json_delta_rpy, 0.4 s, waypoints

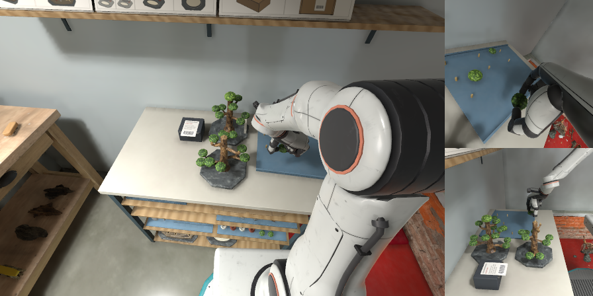R 565 -80 147, 13 2 -99, 30 -95 2, 22, tips 24 37 154, 24 97 156, 9 64 89, -14 61 80, -31 59 72. Base. Camera 19 159 786, 65 2 -76, 3 -100 0

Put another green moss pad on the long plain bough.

{"arm": {"position": {"x": -38.7, "y": 132.0, "z": 44.3}, "rotation": {"roll": 0.9, "pitch": 0.7, "yaw": 9.5}, "grip": 0.05, "thumb": {"thumb_x": 1.1, "thumb_y": 7.4, "thumb_z": -2.1}, "index": {"index_x": 0.8, "index_y": -6.2, "index_z": -2.0}, "middle": {"middle_x": 0.1, "middle_y": -0.5, "middle_z": 0.5}, "ring": {"ring_x": -0.2, "ring_y": 0.4, "ring_z": -0.3}, "little": {"little_x": 0.7, "little_y": -0.6, "little_z": 0.9}}}
